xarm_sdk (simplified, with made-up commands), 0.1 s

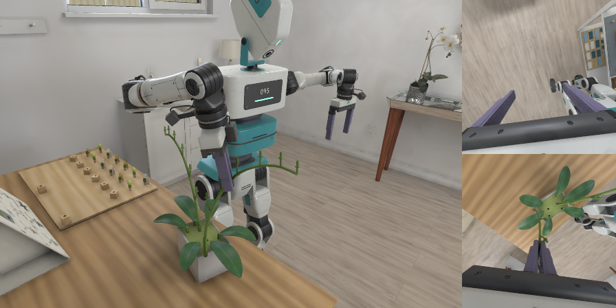R 478 -437 334, 6 21 -97, -69 71 11, 6. L 279 359 218, 0 0 -100, 0 -100 0, 128. Base. Camera 961 -826 713, -70 57 -43, 62 78 2
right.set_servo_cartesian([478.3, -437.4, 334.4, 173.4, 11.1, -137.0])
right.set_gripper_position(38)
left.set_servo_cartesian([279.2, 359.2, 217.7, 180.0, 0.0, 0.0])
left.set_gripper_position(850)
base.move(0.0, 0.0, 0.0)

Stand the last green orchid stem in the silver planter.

right.set_servo_cartesian([466.7, -438.3, 335.7, 166.5, 9.3, -152.6])
right.set_gripper_position(0)
left.set_servo_cartesian([279.1, 359.1, 217.8, 180.0, 0.0, 0.0])
